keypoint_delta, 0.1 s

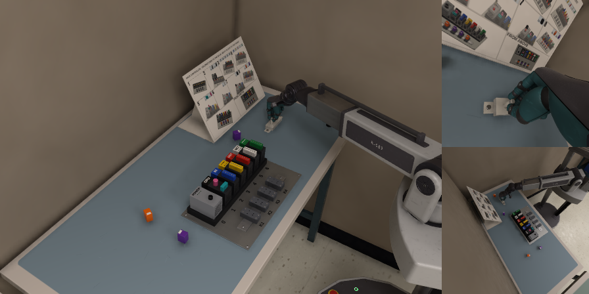R 236 1093 1471, -1 100 0, -43 0 90, 2, tips 15 38 122, 24 59 122, 7 52 123, -9 31 78, -18 32 70. Base. Camera 1142, 1 65 76, 100 -1 0

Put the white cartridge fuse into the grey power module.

R500500500498500504502500496t501509496i499497499m499497498r500499497l502499496
